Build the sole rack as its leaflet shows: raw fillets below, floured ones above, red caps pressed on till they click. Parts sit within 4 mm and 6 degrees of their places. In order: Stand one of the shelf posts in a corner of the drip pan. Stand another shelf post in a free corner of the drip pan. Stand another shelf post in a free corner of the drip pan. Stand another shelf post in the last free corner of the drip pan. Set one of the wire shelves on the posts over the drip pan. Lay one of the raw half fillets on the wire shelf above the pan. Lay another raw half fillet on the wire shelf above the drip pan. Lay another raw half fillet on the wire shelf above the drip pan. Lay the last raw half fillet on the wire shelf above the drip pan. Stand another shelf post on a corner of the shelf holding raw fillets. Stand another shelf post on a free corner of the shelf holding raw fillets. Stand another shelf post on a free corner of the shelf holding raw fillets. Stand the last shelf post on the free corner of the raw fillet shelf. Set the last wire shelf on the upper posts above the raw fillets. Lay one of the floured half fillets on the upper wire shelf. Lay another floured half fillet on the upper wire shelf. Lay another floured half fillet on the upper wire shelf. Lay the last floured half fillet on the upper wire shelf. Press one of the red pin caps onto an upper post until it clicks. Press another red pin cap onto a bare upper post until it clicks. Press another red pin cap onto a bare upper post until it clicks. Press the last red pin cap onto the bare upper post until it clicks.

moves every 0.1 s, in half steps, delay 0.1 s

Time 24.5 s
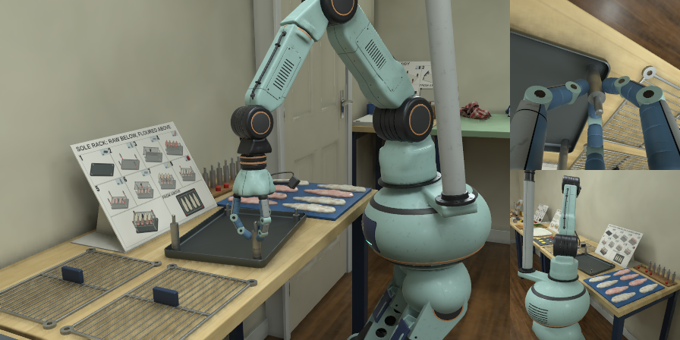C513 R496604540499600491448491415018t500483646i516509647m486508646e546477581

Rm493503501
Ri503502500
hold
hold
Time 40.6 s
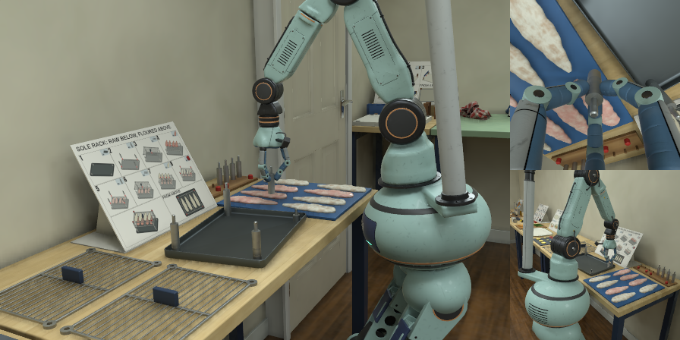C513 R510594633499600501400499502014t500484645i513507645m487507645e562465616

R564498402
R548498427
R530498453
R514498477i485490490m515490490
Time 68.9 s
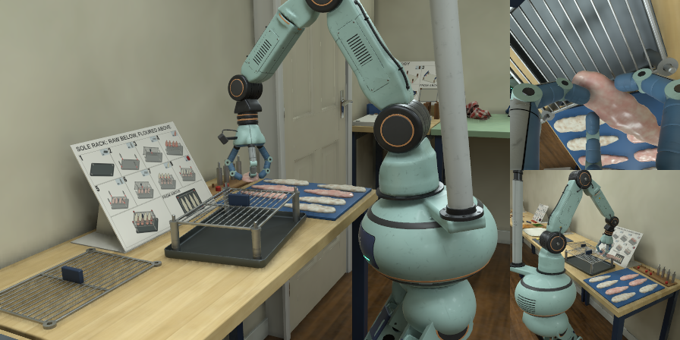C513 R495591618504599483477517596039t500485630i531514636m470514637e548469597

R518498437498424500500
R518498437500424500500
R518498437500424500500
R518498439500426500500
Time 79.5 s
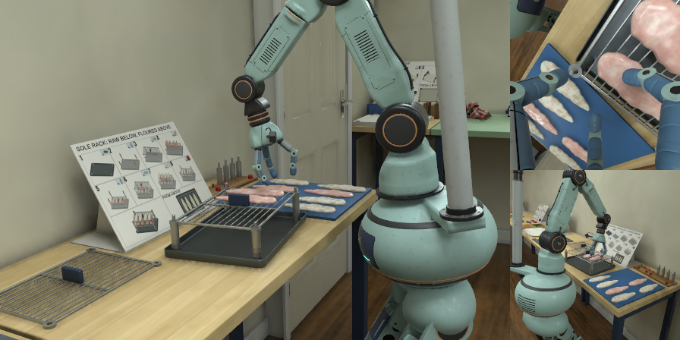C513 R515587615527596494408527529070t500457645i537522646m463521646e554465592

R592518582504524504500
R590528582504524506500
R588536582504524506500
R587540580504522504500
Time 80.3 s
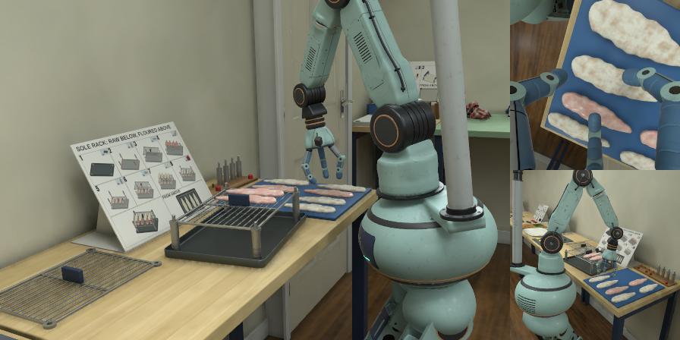C513 R553600650516598488422520560070t500457646i537522646m463521646e562467611

R560540554502516502500
R538528536502510502500
R517514517502504500500
R504504506
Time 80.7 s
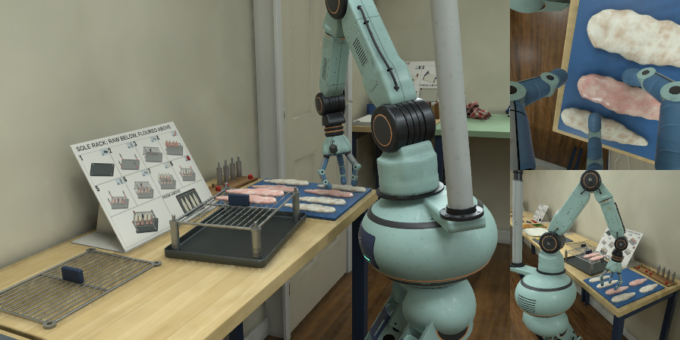C513 R566609662512598487429518569070t500457646i537522646m463521646e565472625

hold
R500500500
R502502502
R502508504500502500500
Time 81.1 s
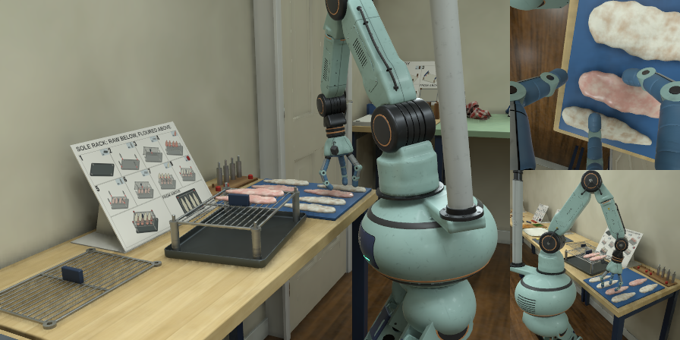C513 R566609663512598487430518569070t500457646i537522646m463521646e565472625

R504518504
R502528504502502500500
R500534502
R500528500
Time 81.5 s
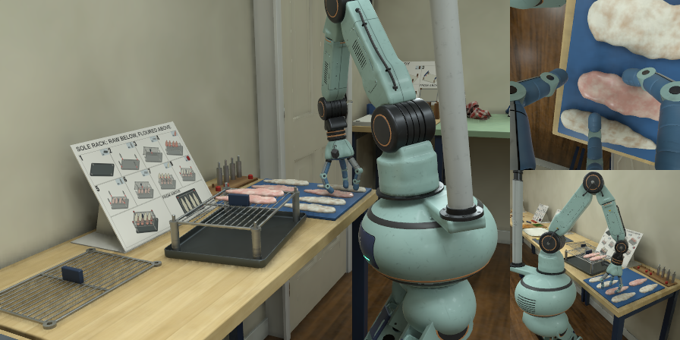C513 R567613664512598488431517570070t500457646i537522646m463521646e564474629

R500520500t500504495i495497493m505497493
R502514500t500509492i490494487m510495487
R502514498t500511487i489494488m511495488
Rt500511491i490495493m506497496
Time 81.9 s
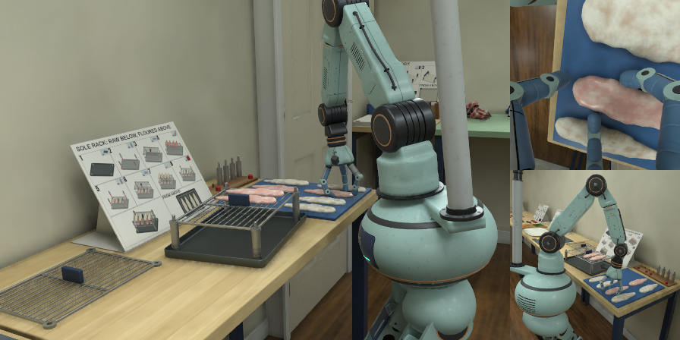C513 R567617663512599488431517570059t500461642i532518640m468518640e563477632

R500504500i500502503m498503504
R500504500t500504499
R500504500t500503500m499503503
R502508500t500503500
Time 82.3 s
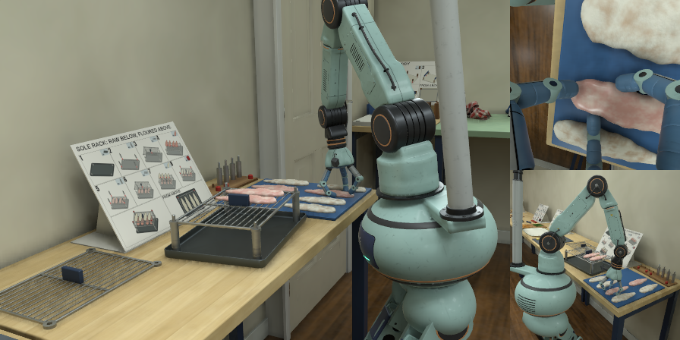C513 R567618663512599488431517570050t500472633i531516637m468516637e563477633

R502510498t500503500i501502501
Rt500504500
R500510498498500498500
Rt500504500
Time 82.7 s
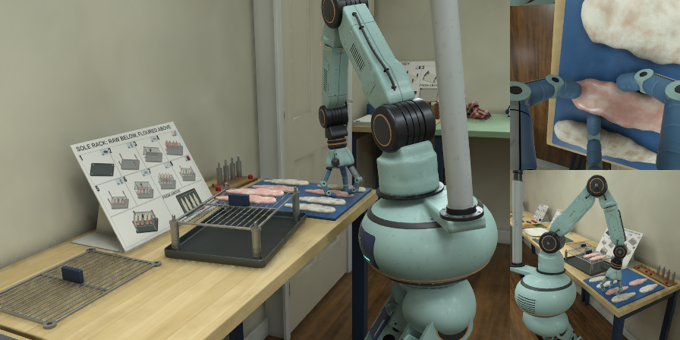C513 R567618663512599489431516570048t500476633i531516637m468517637e563477632

Rt500505499i496500499m504499499
Rt500506498i494498498m507498498
Rt500504498
hold
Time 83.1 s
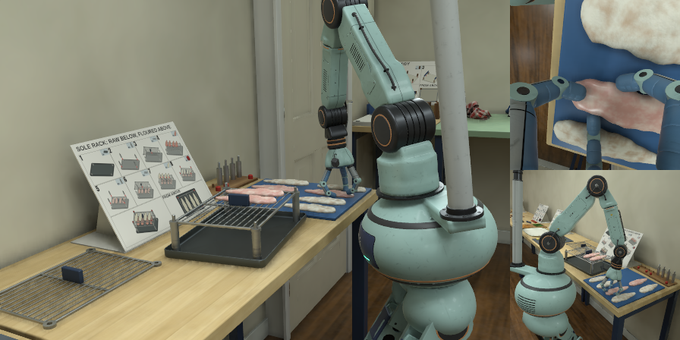C513 R567618663512599489431517570043t500481632i531516636m468516636e563478633

R502506498
Ri494499499
Rt500501500i493499499m508499499
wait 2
Ri492498499m508498499
Rt500501499i491498498m509498498
R502500498
R502484498
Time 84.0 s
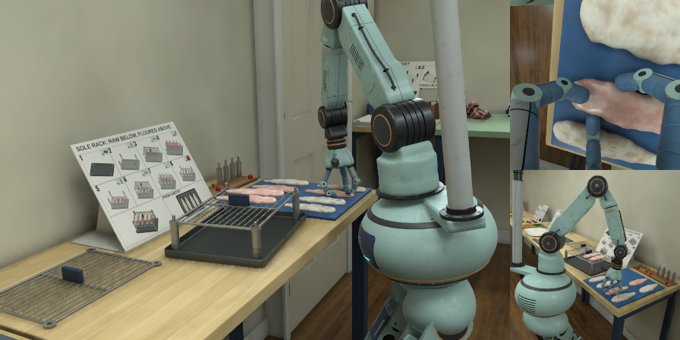C513 R567619663512599488431517570040t500485630i531515636m469515636e563478633

R495460492m509498498
R478434469
R458424445500496500500
R443430426
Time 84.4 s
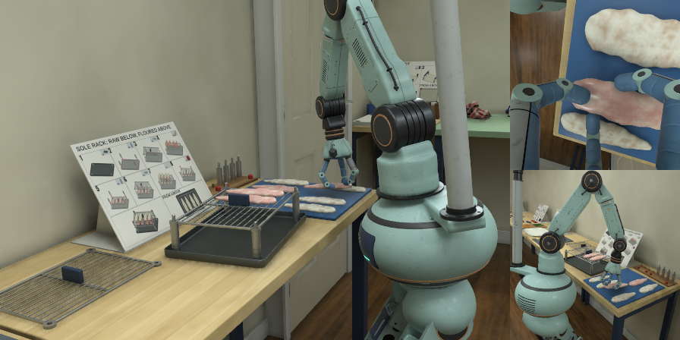C513 R564608659512599488431517570039t500485630i530514637m470514636e564472625

R432440412498496500500
R428450407498494500500
R426458405498494500500
R423462403498494500500
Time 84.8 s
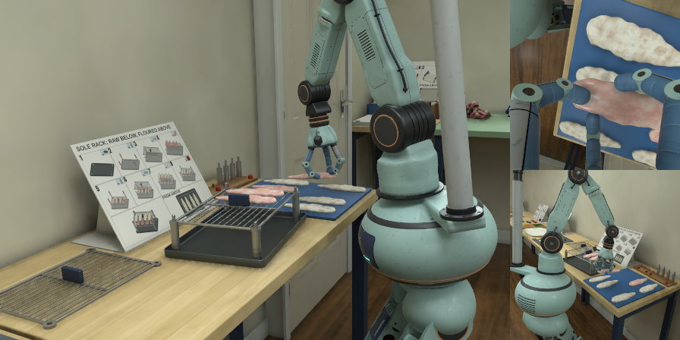C513 R549596640513599489428517567038t500485630i530514637m470514636e564464604

R425466403498494502500
R423470403496496502500
R423474403496496502500
R421478403498494502500
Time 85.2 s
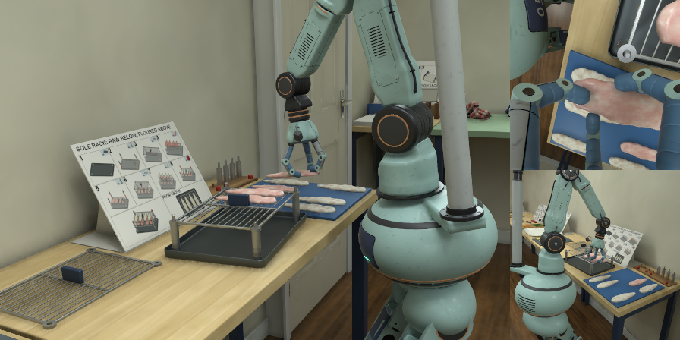C513 R533589619514598490425517564038t500485630i530514637m470514636e567461590

R421482401498494502500
R421486401496494500500
R421490399496496500500
R417494399498496502500
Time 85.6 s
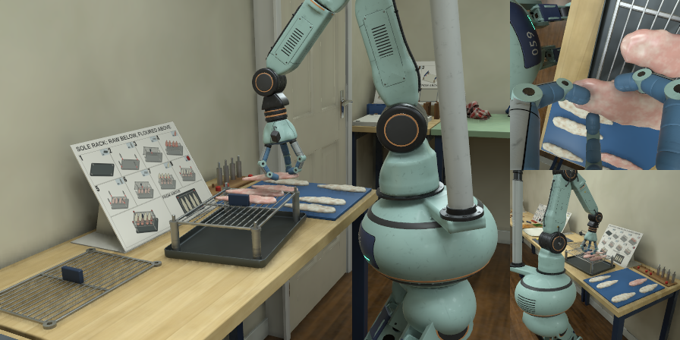C513 R516585598515598490422518561038t500485630i530514637m470514636e566461585

R419500401498494502500
R421508403496494502500
R430516414496494502500
R454522441
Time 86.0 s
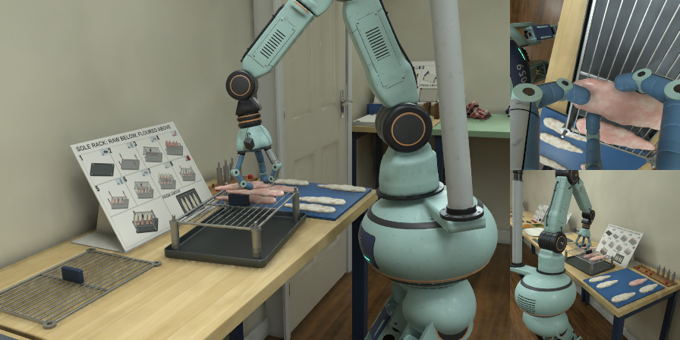C513 R499586576515598491420518557038t500485630i530514637m470514636e556464582

R474524466498498502500
R489516487
hold
hold
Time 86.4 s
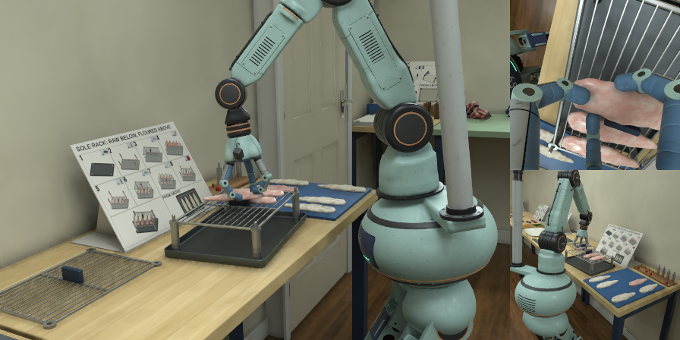C513 R494590570514598490419517556038t500485630i530514637m470514636e549467579

R500500500
R500506500502498502500
R502526500507494512500
R502542498509492517500
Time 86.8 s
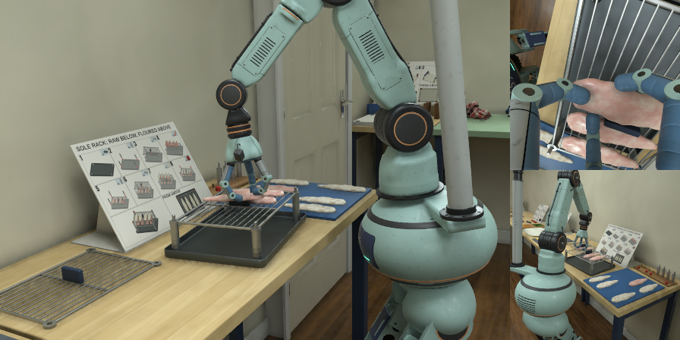C513 R494591570513599491418515555038t500485630i530514637m470514636e548467579

R502540498
R502530498
R500514500t500494505i495500500m505500500
Rt500485509i500503503m500503503
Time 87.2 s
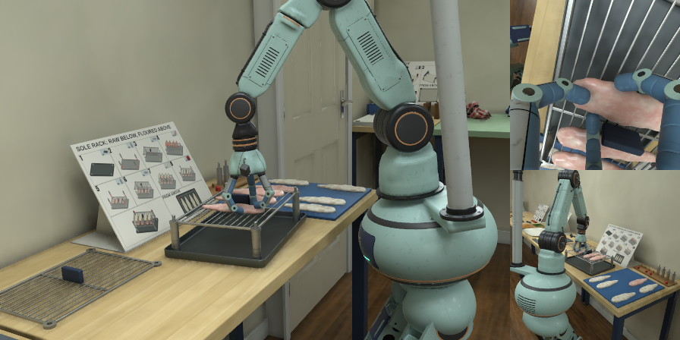C513 R494599570507600495416508553038t500485630i530514637m470514636e546468578

R500494502t500478510i503505504m497505504
R500492502t500477509i504506504m496505504
R500490500t500482504m496505503
R500486500t500494501i502501500
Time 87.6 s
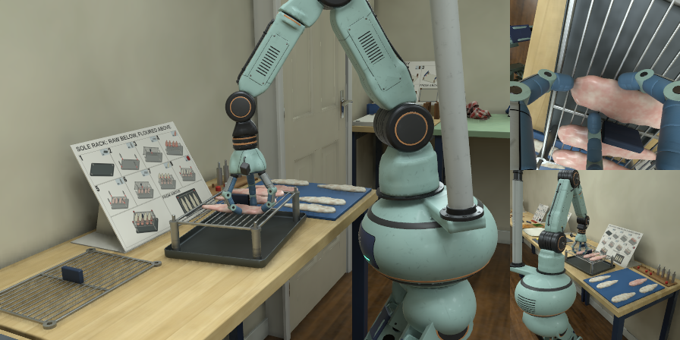C513 R495597570507600495416508553060t500462641i533519641m467518641e547468578

R500490500t500498502
Rt500503500i500499499m499502500
hold
Rm500501499
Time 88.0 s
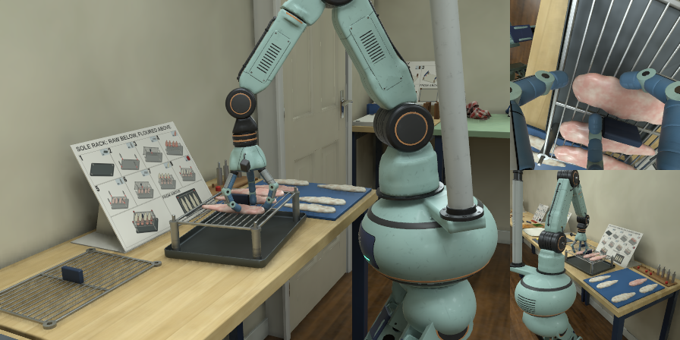C513 R495596570506600495416508553064t500460642i534519641m465520642e548467578

R500494500
R500476500
R503460512t500497504i502502504m497502504
R511450543500498500500m498500504
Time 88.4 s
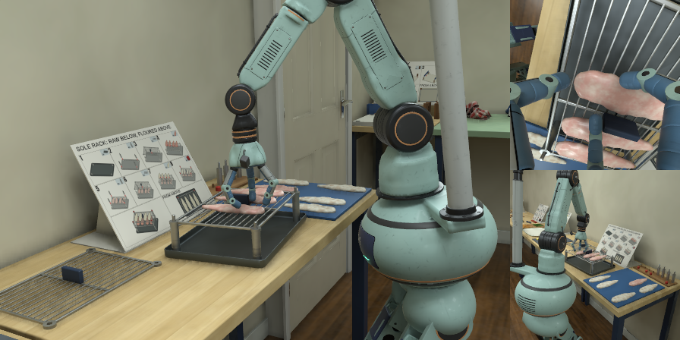C513 R495592570506600495416508553063t500461641i534519641m465521641e550466579

R521450577500498498500t500498503m499500503
R527470602500498496500m501499500
R530492616500498496500
R530504620500498496500
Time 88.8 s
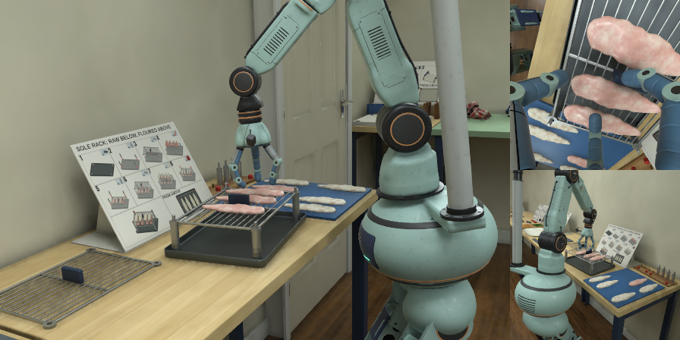C513 R499584588507600494415509552068t500458645i536521644m464521644e559463583

R530512620500496496500
R530518620
R530522620502498498500
R530526620502498496500
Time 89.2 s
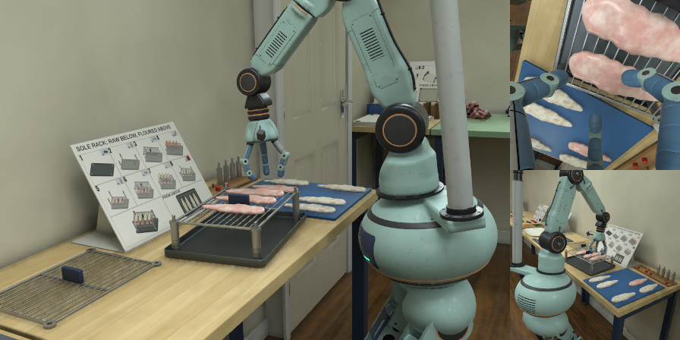C513 R506587615509599493414512550068t500458645i536521644m464521644e557464590

R530530620502496496500
R530534620500496498500
R530536618500498498500
R530538620502498496500
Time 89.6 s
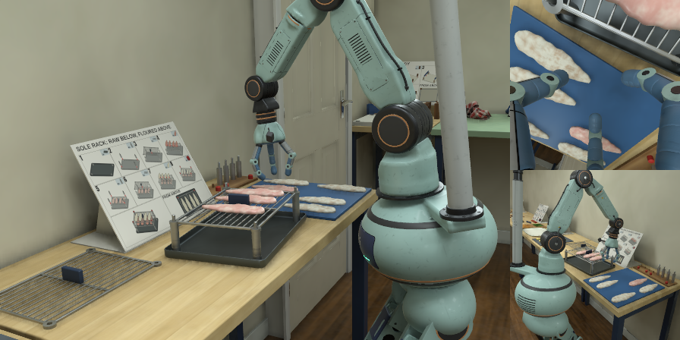C513 R512593640511599492413514548068t500458645i536521644m464521644e552468602

R528540618502496496500
R528540616
R530540616502498498500
R530542614502496498500
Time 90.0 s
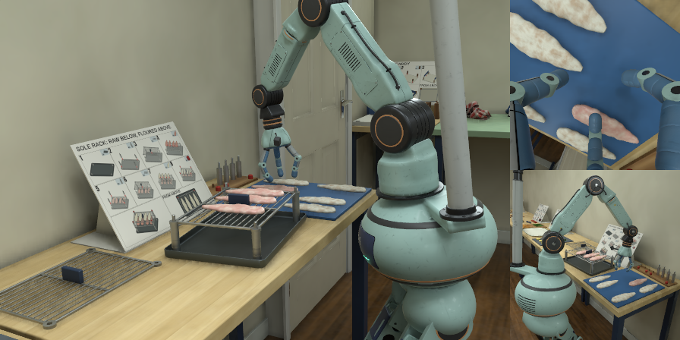C513 R519601666514599492413516546068t500458645i536521644m464521644e547476618

R525538601
R517530575502498498500
R511520547
R505510522
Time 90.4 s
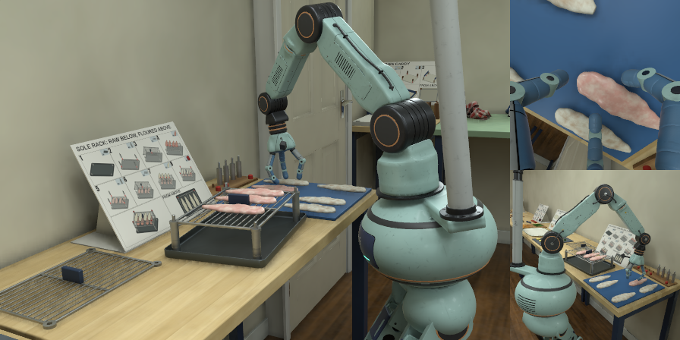C513 R524608685516598492412518544068t500458645i536521644m464521644e546487633

hold
R500500500500500500500
hold
hold
R500510502
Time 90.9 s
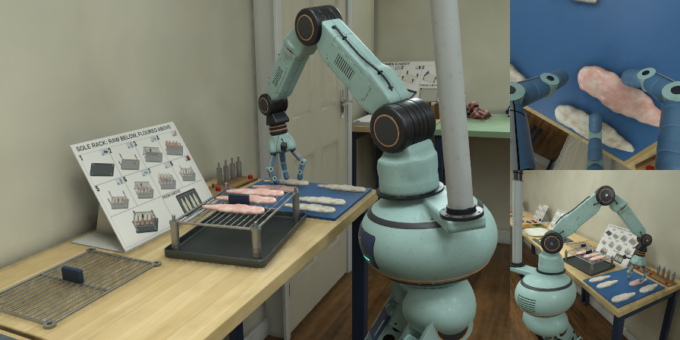C513 R524609687516598492412518544068t500458645i536521644m464521644e546488635

R502520504
R502530504
R502534502
R500528500
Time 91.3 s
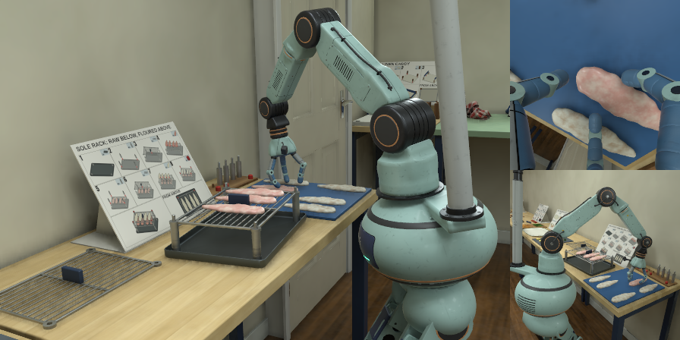C513 R525613687516598492412518544068t500458645i536521644m464521644e545490637

R500520498t500503496i495497493m505497493
R500512500t500508493i490494488m510494489
R500510500t500511489i490494490m510494490
R500506500t500511491i491495494m505497497
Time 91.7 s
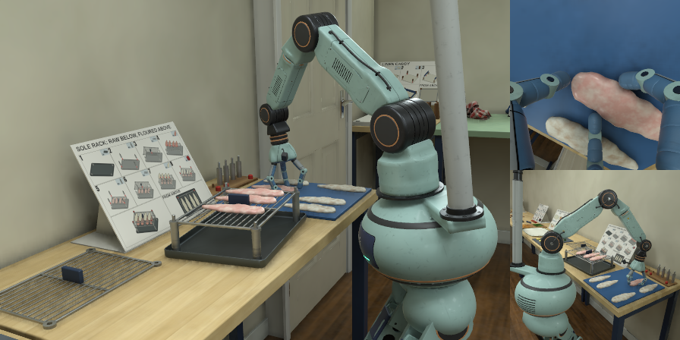C513 R525618687516598492412518544057t500462641i531518639m469518638e544493638

Ri501502502m499502502
R502504500
R502504500t500502500
R500506500t500503500
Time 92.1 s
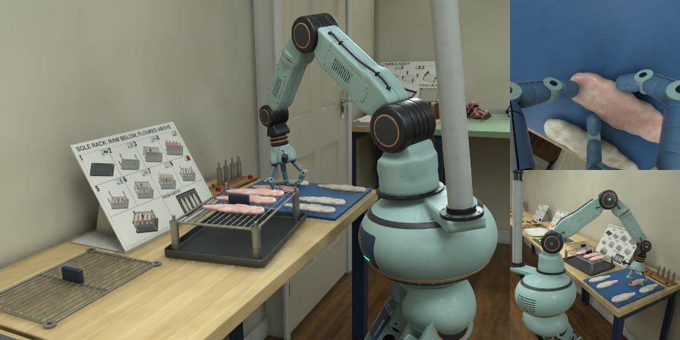C513 R525619687516598492412517544049t500473632i531517637m468517637e544493639

R500508498t500504500
Rt500493503i497500499m503500499
Rt500494502i494498498m506498498
Rt500495502i494498498m507498498
